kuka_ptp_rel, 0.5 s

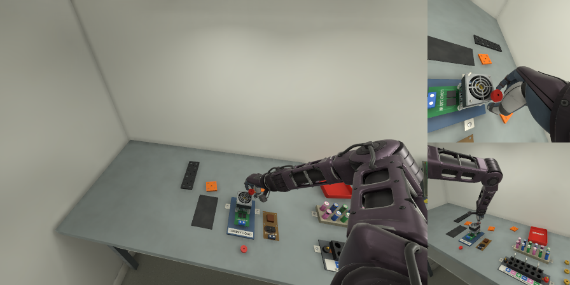R joints 78 66 -130 88 10 -9 86, 457 -354 108, 0 0 -100, 98 22 0, 19, tips 13 17 105, 12 61 106, 6 37 62, -8 34 55, -18 33 50. Torso joints 880. Base. Camera 127 -38 759, 69 -30 -66, -41 -91 0

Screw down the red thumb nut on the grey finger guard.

PTP_REL {A1 -7.47, A2 -13.77, A3 7.45, A4 -37.67, A5 -25.45, A6 61.16, A7 -23.84}
GRIP(12.4)
SET_thumb({thumb_x 0.1, thumb_y 5.9, thumb_z 0.0})
SET_index({index_x 0.1, index_y -5.8, index_z 0.0})
